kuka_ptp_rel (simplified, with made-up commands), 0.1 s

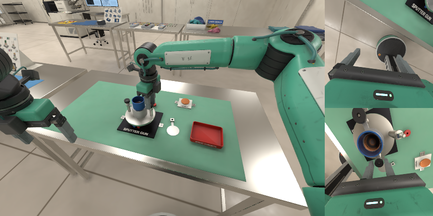R joints 108 12 -101 89 -71 83 11, 565 38 137, -2 0 -100, 89 -45 -2, 32. L joints 106 72 -76 138 116 -105 70, 347 300 207, 0 0 -100, 0 -100 0, 110. Torso joints 548. Camera 138 -1 503, 74 -2 -68, -3 -100 0

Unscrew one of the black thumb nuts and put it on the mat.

R: PTP_REL {A1 0.71, A2 0.01, A3 -0.89, A4 0.20, A5 0.74, A6 -0.96, A7 11.70}
